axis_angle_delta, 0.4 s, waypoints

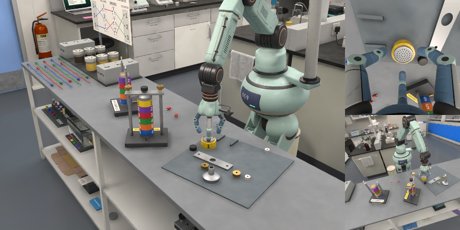R 458 224 64, 1 0 -100, 100 -5 1, 72, tips 0 -44 147, 38 22 147, -38 22 147. Base. Camera 1163 1329 783, -40 -81 -44, -89 45 -2

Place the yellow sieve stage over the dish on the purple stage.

position: 0.1 0.1 -2.6; gripper: 7.2; thumb: 0.0 0.0 0.0; index: 0.0 0.0 0.0; middle: 0.0 0.0 0.0
